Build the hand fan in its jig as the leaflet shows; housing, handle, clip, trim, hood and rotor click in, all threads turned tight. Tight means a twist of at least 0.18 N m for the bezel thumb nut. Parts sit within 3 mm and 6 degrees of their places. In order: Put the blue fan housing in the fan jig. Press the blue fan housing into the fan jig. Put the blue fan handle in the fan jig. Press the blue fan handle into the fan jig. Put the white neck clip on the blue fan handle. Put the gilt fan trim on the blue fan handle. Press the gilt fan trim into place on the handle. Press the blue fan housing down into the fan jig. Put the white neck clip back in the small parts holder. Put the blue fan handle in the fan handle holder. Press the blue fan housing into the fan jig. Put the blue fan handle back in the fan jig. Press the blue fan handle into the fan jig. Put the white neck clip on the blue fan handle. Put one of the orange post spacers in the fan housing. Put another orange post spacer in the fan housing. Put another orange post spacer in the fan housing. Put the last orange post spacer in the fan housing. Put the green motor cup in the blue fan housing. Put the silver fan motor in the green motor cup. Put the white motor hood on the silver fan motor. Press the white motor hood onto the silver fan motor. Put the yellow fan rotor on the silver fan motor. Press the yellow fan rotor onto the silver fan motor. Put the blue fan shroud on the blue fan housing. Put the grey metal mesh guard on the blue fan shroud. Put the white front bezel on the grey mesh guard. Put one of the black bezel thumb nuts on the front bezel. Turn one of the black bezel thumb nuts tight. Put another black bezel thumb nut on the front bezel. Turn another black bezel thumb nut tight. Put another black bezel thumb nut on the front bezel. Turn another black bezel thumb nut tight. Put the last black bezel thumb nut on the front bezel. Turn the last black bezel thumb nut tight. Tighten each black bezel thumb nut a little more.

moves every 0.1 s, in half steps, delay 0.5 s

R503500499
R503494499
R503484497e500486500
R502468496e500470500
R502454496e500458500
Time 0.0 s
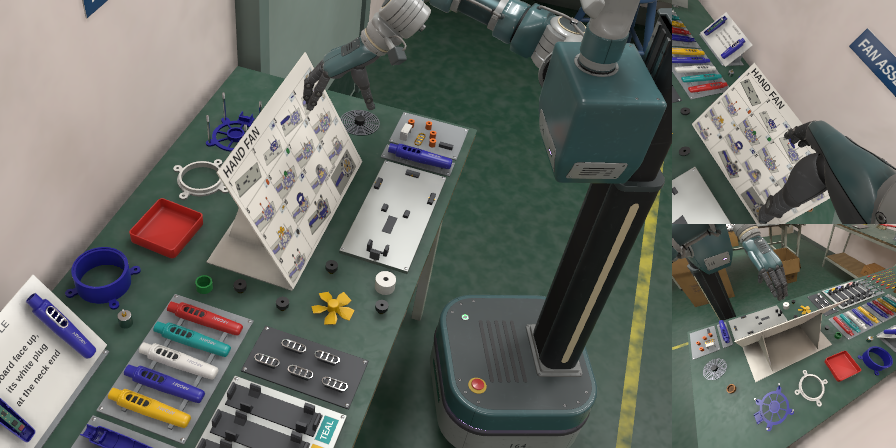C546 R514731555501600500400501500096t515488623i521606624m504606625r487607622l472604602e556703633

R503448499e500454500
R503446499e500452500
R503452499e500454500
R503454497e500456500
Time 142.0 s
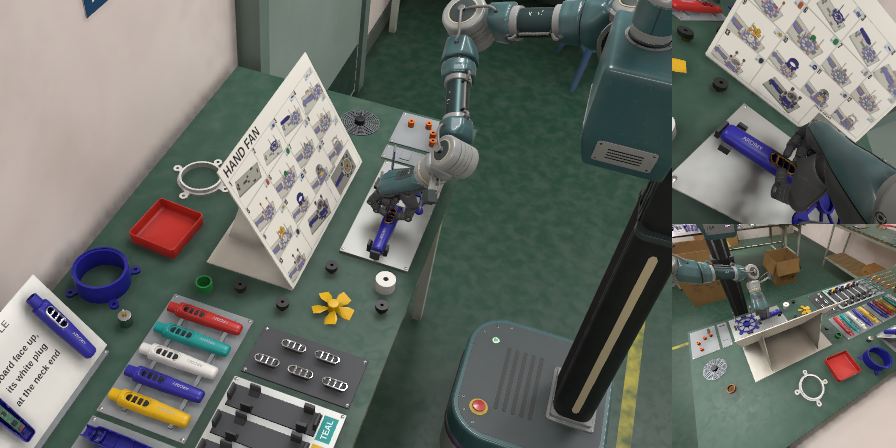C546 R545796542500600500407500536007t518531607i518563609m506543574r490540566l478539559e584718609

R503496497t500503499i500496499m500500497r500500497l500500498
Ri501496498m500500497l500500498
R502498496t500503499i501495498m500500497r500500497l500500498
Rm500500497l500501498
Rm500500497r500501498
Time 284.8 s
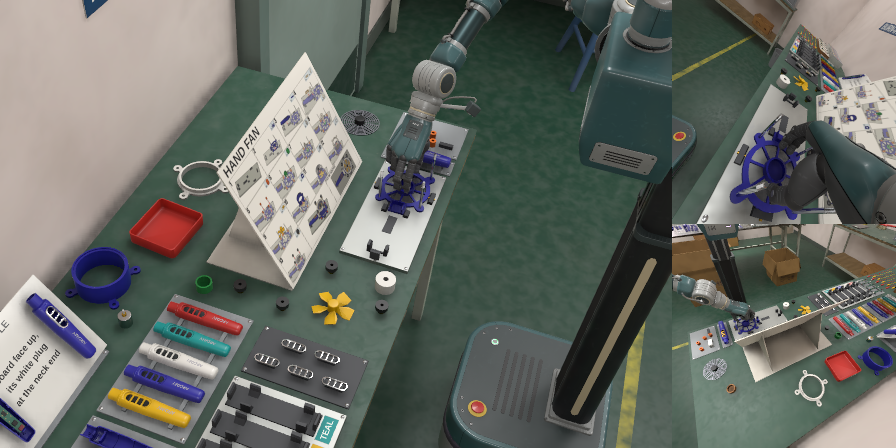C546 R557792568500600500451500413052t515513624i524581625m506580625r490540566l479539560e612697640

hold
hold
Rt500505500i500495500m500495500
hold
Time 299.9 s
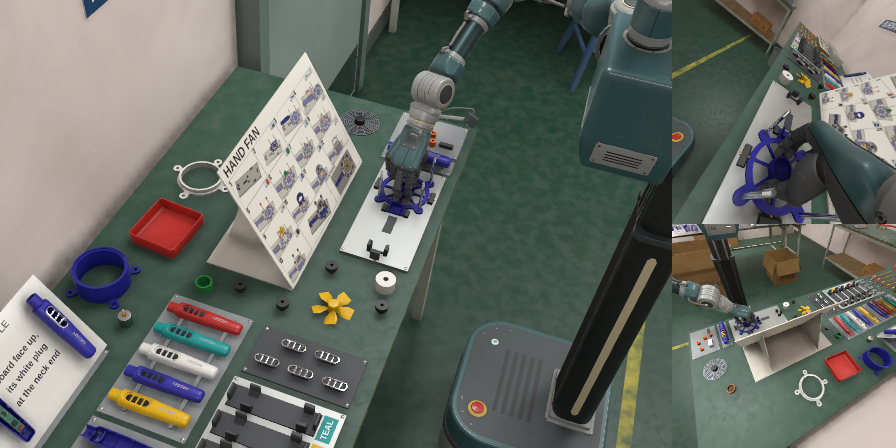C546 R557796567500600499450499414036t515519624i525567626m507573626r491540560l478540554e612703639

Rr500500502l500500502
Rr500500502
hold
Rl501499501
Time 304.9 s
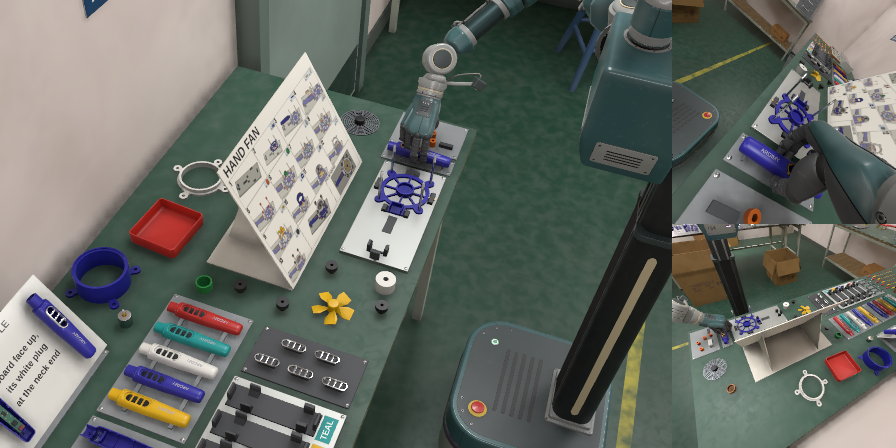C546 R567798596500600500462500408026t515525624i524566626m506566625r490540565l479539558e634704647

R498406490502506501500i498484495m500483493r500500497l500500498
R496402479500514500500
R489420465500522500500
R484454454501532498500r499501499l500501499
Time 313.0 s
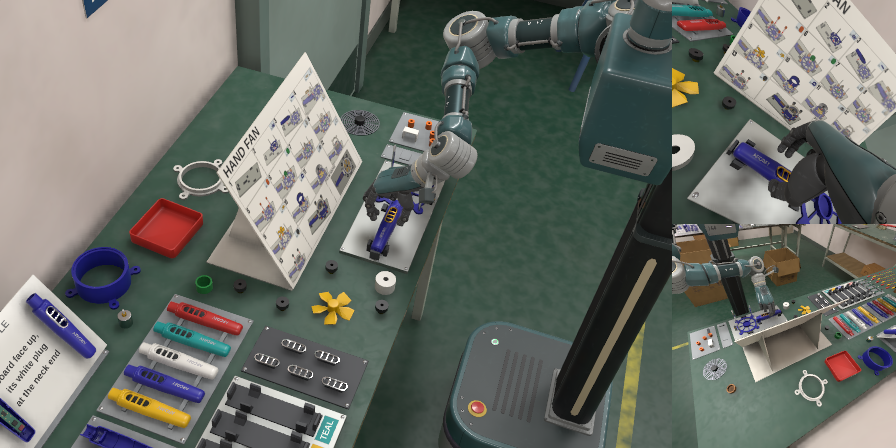C546 R542789535500600500407500537037t515521625i523572626m506572626r490540566l479539559e585726605

Rt500502500i500499500m500499500r499500500
R500504494i500501500m500501500
R498512488r500500501
R499516487t500499500e495504487
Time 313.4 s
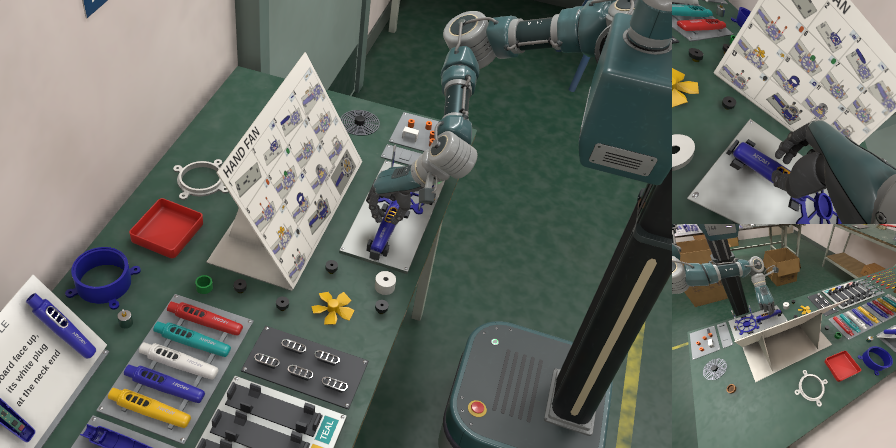C546 R542789535500600500407500537015t515532625i524562626m506562626r490540566l479539559e585726605

R499516491
R502516496
R503520497
R505524498
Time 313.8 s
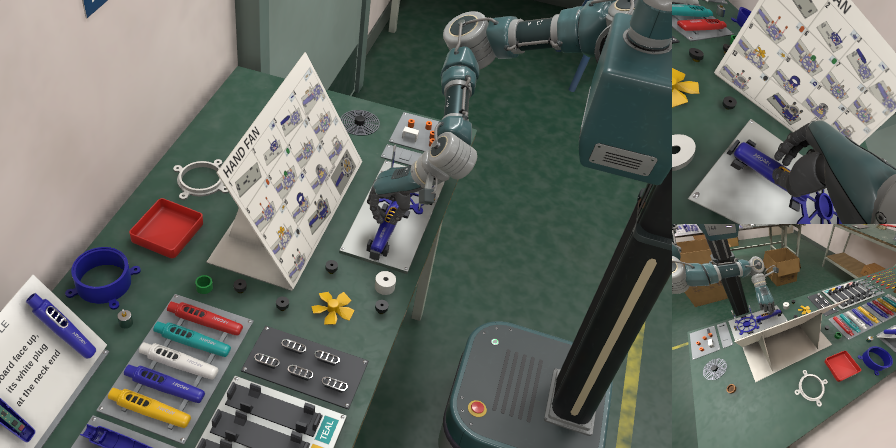C546 R542790535500600500407500537011t515534624i524560626m506560626r490540566l478539559e585726605

R507528499
R507528499
R507528499t501502500i500498500m500500501
Rt501507498i500496498m500497499r500500498l500500499
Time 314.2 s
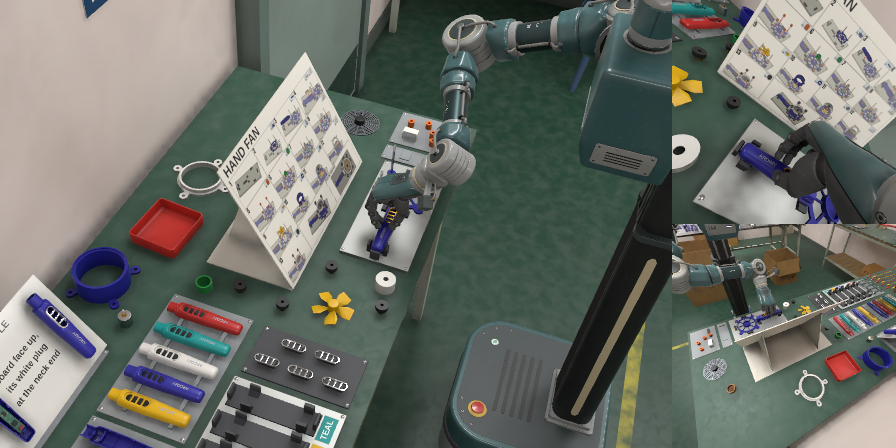C546 R541792534500600500407500537013t515533624i524560626m506561625r490540566l478539559e585727603

Rr500500497l500500498
Ri499495499
Rr500501498l501500498
hold
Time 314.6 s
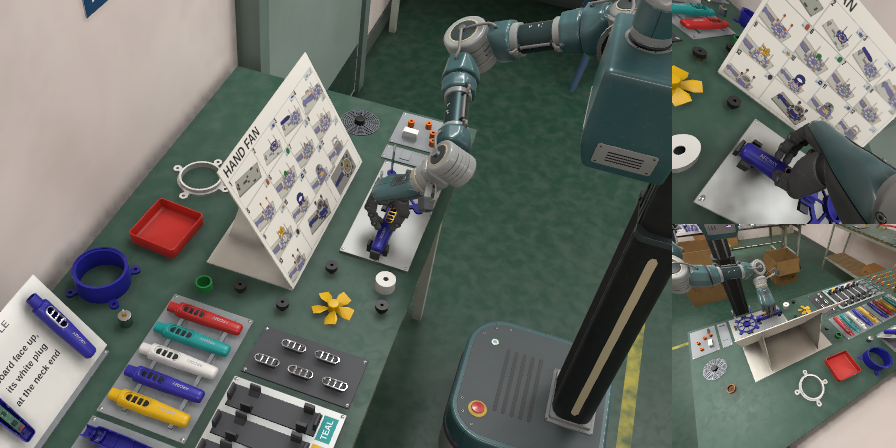C546 R542793533499600500407499537014t514533624i524561626m506563626r490540566l478539559e585728603

R506526500
R506530500
R506532500
Rm500496499
hold
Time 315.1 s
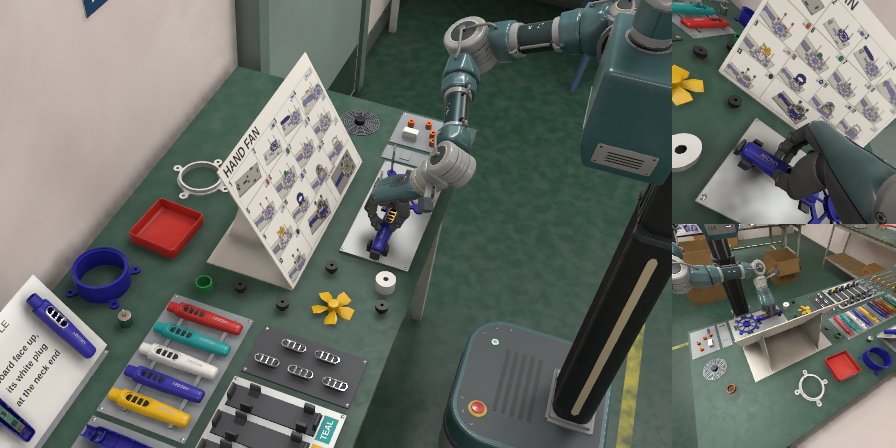C546 R542793533499600500407499537014t514533623i524561626m506563625r490541563l479540557e585728603

R506532500
hold
hold
R504522500
R504512502
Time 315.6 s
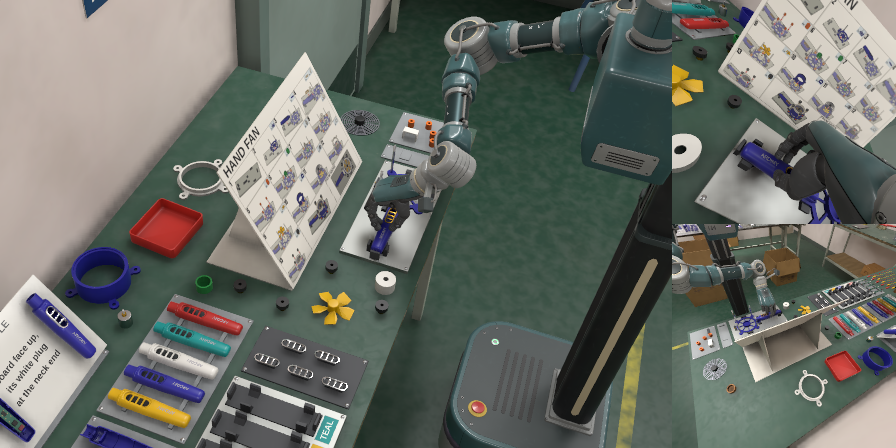C546 R542793533499600500407499537014t514533623i524561626m506563625r490541563l479540556e585728603

R502508501
R502504501
Rt502507499
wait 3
R502502501t501503499i500498499m500498499e497494501
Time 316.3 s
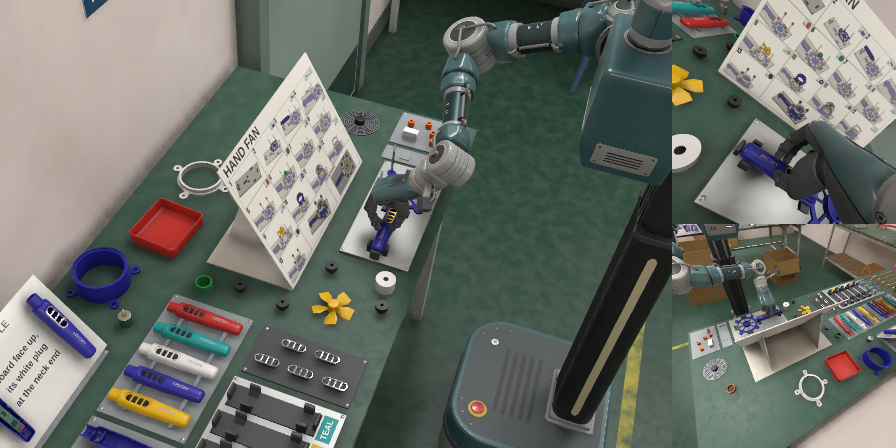C546 R541793533500600500407500537014t514533623i523560626m506563625r490541563l479540556e585728603

R502498501t500499500i500499500m500499500
R503498499i500501500m500501500
R502500501t500498500i500502500m500503500
R504510506t500497500i500503500m500504500
R504520510t500497500i500503500m500504500
R505524509t500490500i500511499m500508500r500500501l500500501
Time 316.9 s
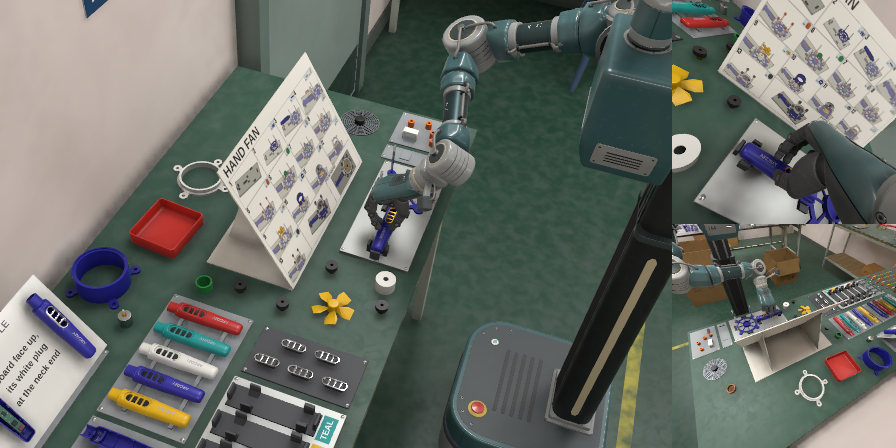C546 R541792534500600500407500537013t514533624i524560626m507562625r490541563l479540556e585727603

R504524506t499483500i500516499m500511500r500500502l500500502
R501522503t499482500i499516499m500508500
Rt500493500i500507500r500500502l500500502
Rt500501500i500499500
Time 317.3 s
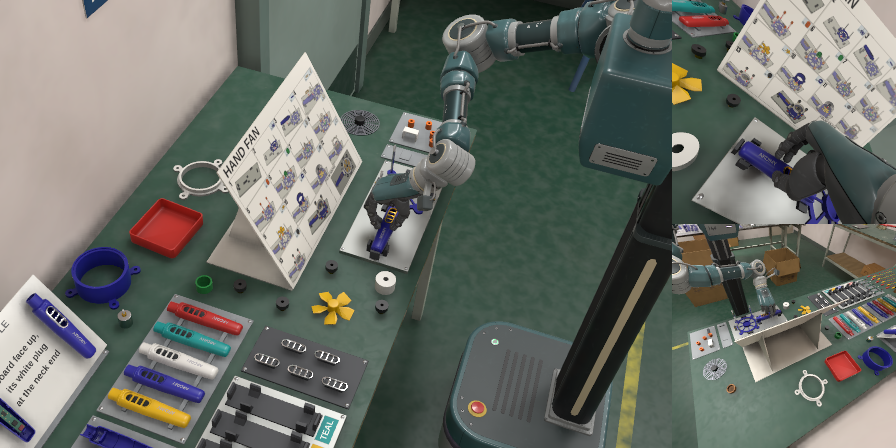C546 R542793534500600500407500537019t515531624i524563626m507565625r490541563l479540556e585727604

Rr500499501
Rt500505500i500498500m500497500
Rt500505500i500496500m500495500
Ri500496500
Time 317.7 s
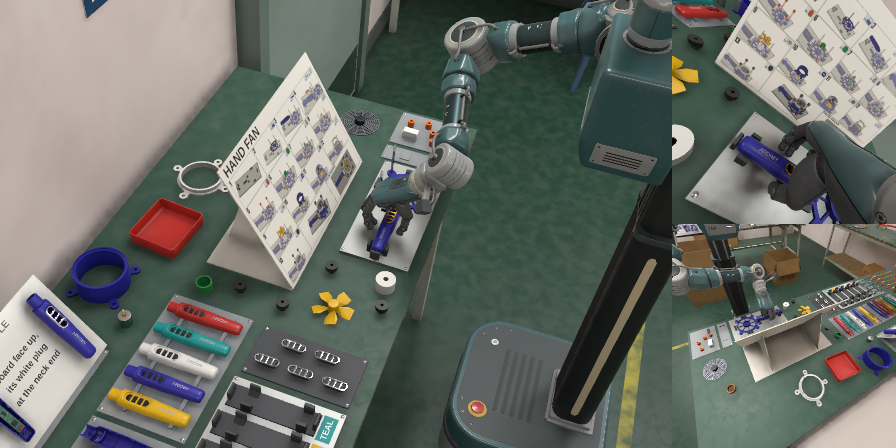C546 R542797536501600500407501537049t515514624i523580625m507576625r490541565l479539558e587729605

Rt500504500i500496500m500495500
Ri500496500m500495500
Rt500503500i500496500m500495500
Rt500503500i500496500m500495500
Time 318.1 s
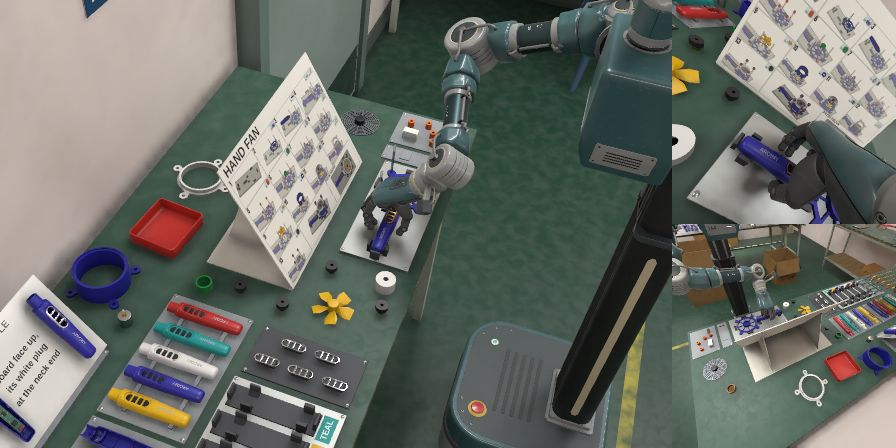C546 R542796535500600500407500537043t515518624i524577625m507574625r490540566l479539559e586729604

Ri500496500m499500500
Rt500498501i500496501m500501500
Rt500498500i500496500
Ri500495500
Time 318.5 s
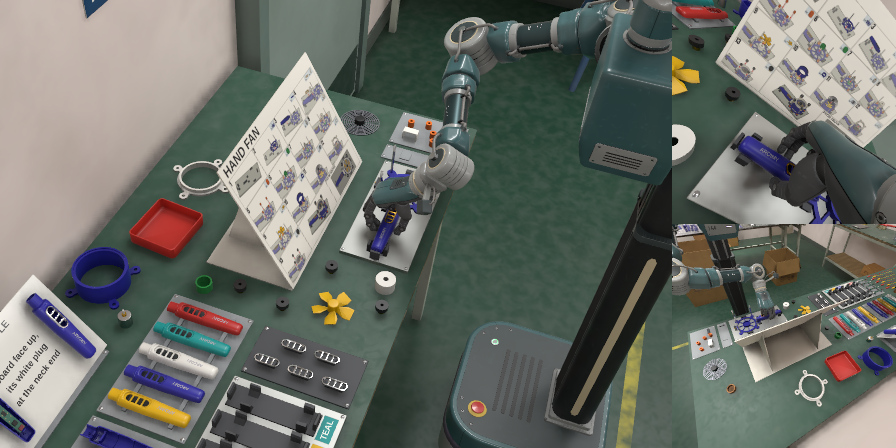C546 R542796535500600500407500537033t515522624i524572625m507568625r490540566l479539559e586729604

Rt500504499i500498499m500498499
Rt500506499i500498499m500497499r500501498l500500498
Rr500500497
R501498498r500500497l500500497
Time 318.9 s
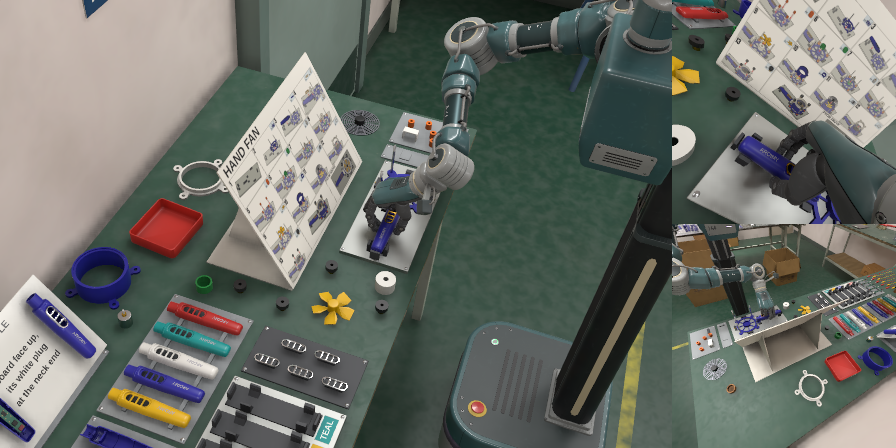C546 R542796535500600500407500537031t515522624i524567626m506568626r490540566l479539559e586729604

R501494498i499497500r500500497
R501492498l500501498
R501492498r500501498
hold
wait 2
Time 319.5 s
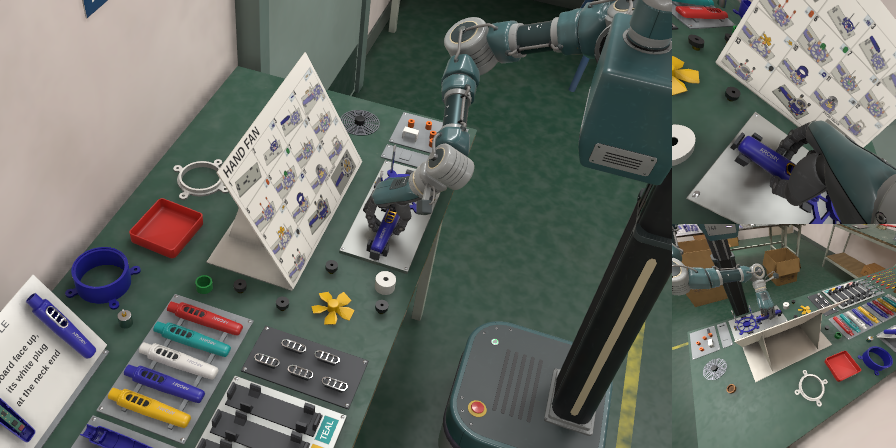C546 R542796535500600500407500537028t515523624i524566625m507567625r490540563l478540557e586729604

hold
Rt500502500i500498500m500499500
Rt500501500i500501500m500501500
Rt500499500
Rt500498500i500502500m500502500
Rt500497500i500502500m500503500
Rt500496500i500505500m500506500r500500501l500500501
Rt500495500i500508499m500506500r500500502l500499502
Rt500498500r500499503l501499503
Ri500503500r500499503l501499503
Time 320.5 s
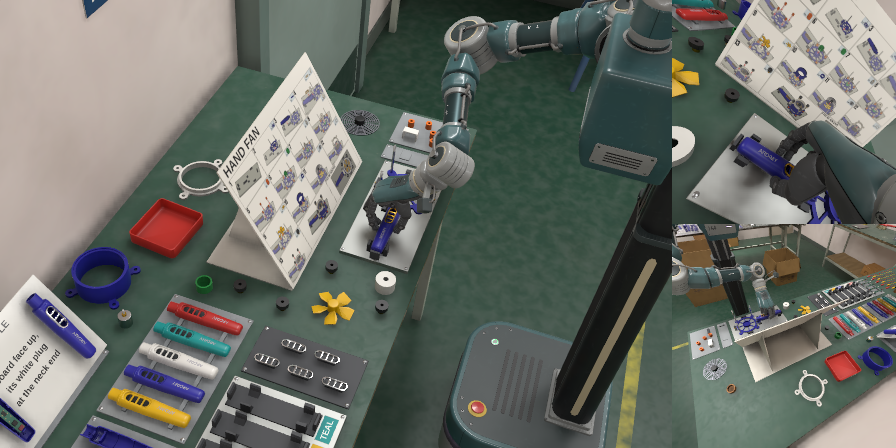C546 R542795535500600500407500537030t515523624i523567626m507568625r490541561l478541555e586729605

hold
Rr500500502
Rl500500501
hold
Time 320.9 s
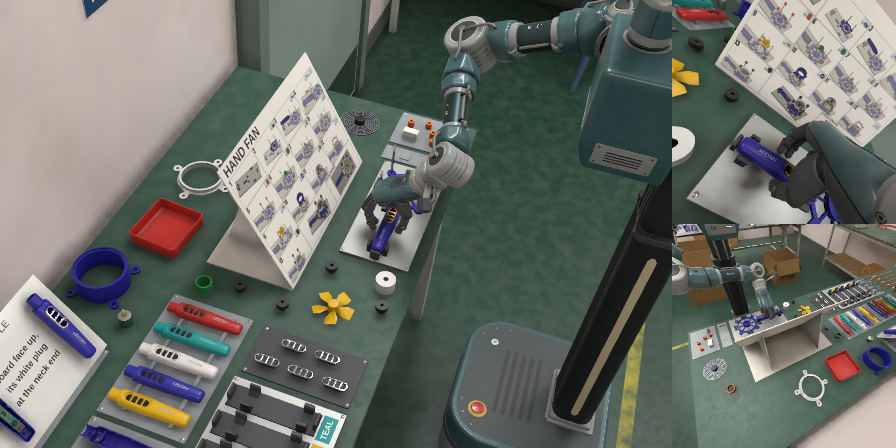C546 R542795536500600500407500537041t515518624i523574625m507574625r490541562l478540557e586729605

hold
R501482498
R501466498e492482503
R501462498e491478505
R501468498e494482504
R501476498
R501484498
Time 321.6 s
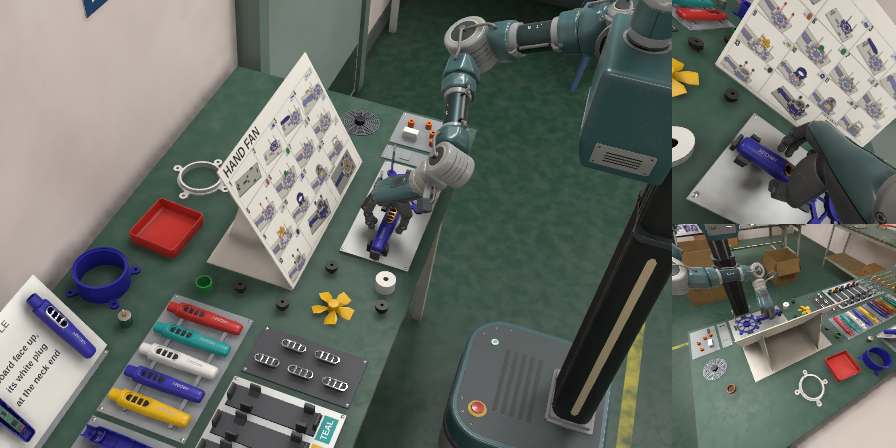C546 R542795536500600500407500537042t515518624i523575626m507575625r491540566l479539560e586729605

hold
hold
R501498498
hold
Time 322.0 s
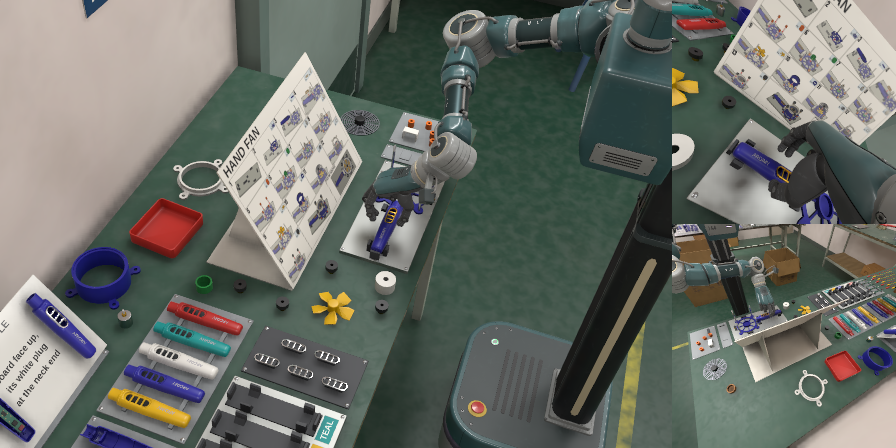C546 R542789535500600500407500537042t515518624i523575626m507575625r491540566l479539560e585725606

hold
Rt500497501i499505501m499496498
Rt500487502i497515502m498483487
Rt500477501i495524500m499470468
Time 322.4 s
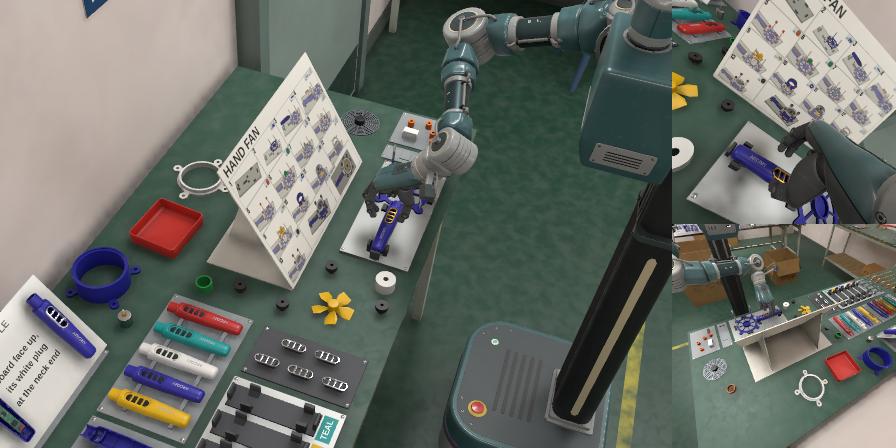C546 R542787536500600500407500537042t515518624i523575626m507575625r491540566l479539560e585724606

Rt500475498i494523497m500475459
Rt501482497i495514496m501487468
Rm501498482
Rt500496499m501500492
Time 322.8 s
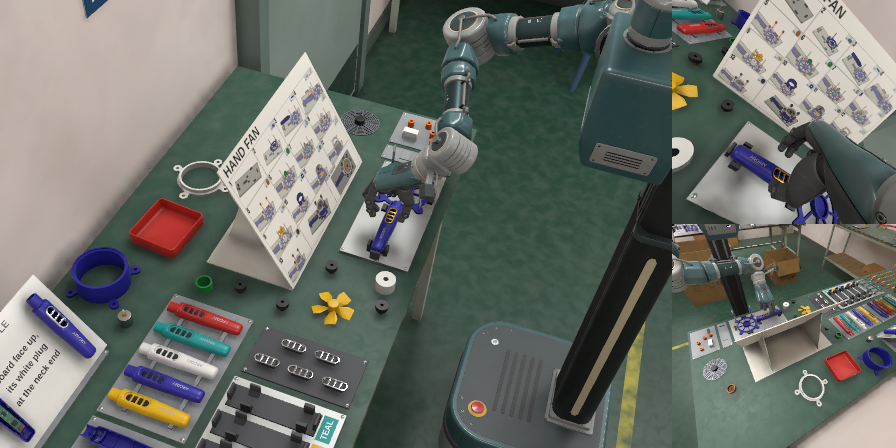C546 R542786536500600500407500537044t515517625i523578627m506572624r491540566l479539560e585724606

Rm500500496
R502496496t499502501i499498501m500500498
R502472496t500508501i499492500
R503442499t500512501i499489500
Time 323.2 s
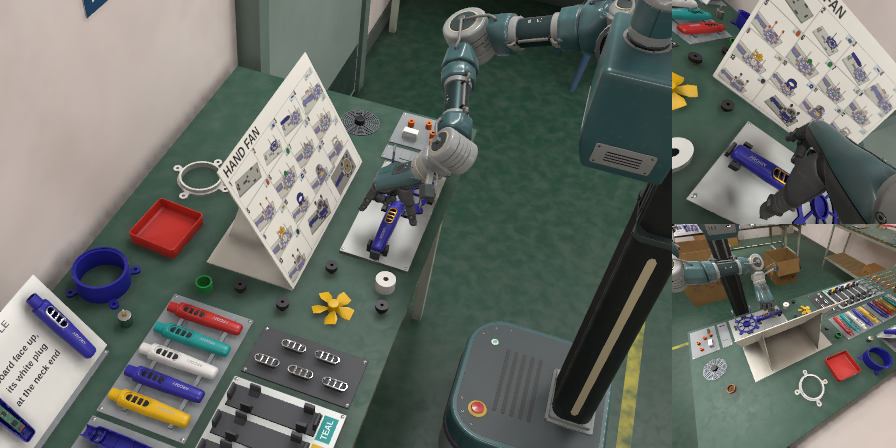C546 R542786536500600500407500537068t515490624i516603625m506543580r491540566l479539560e585724606

R503416508t500513501i500490500e490458518
R506408522i500489500e495448528
R513426551500502500500i500489500e517454553
R521456578t500503498i500490499e543464574
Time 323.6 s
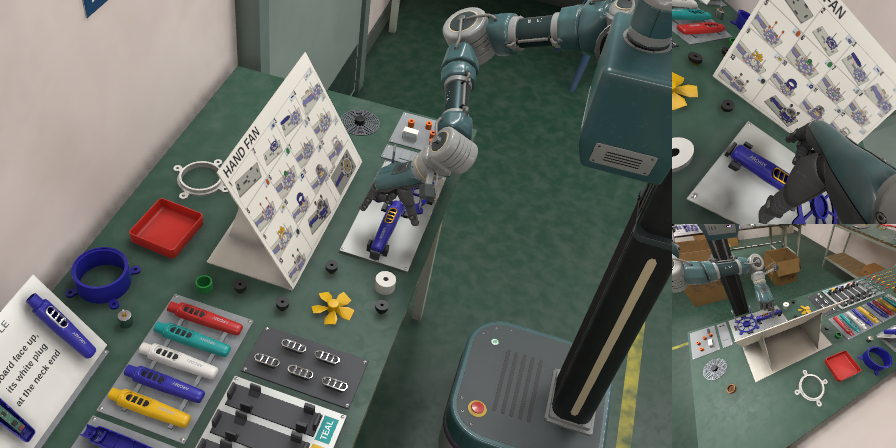C546 R542786535500600500407500537068t515489623i515600625m506543575r491540566l479539560e585724606

R526488598t500508499i500496500
R526510602t500511500i500497500
R526522602t500501500i500499500
R525524601t500502500i500494499m500500498r500500499l500500499e592486576
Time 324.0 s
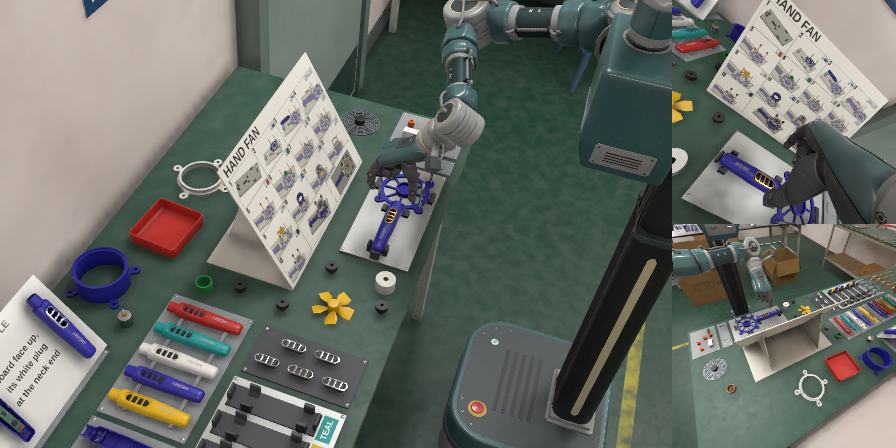C546 R543769539500600500407500537046t515503626i515585626m506544574r491540566l479539560e583717609

R526522602i500499500m500500499r499500500l501500500e596480566
R526520602t500504500m500500501l501500500e602476562
R526522602500502500500t500505500m500500501r500500501l500500501
R526522602t500503500i500498500l499500500
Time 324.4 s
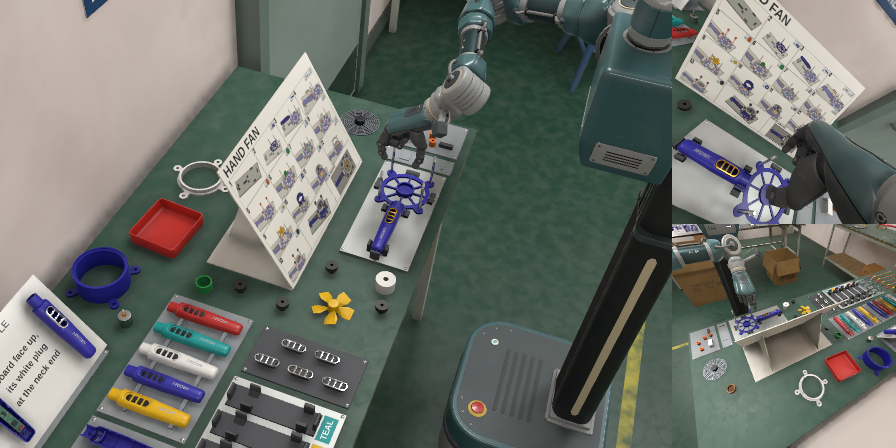C546 R548767559500600500407500538034t515512624i515578625m506544574r491540566l479539560e596712626

R526522602t500504500i500496500m500500497r500500498l500500498
R526522602t500501500i500499500m500500501r499500500l501500500
R525526601t500501500i500502500m500500501r500500501e589474520
R523530594l500500501
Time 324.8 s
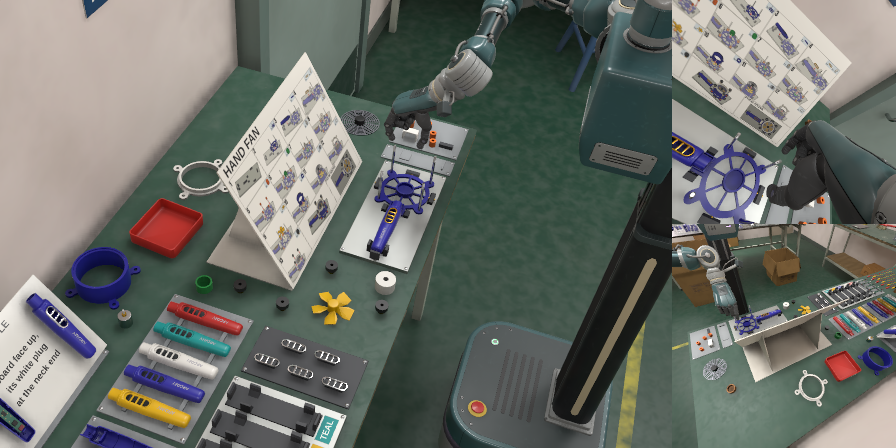C546 R554772581500600500407500538032t515513624i515576625m506543574r490540566l479539559e616708640

R518536575
R514540549
R507534525
R503522508
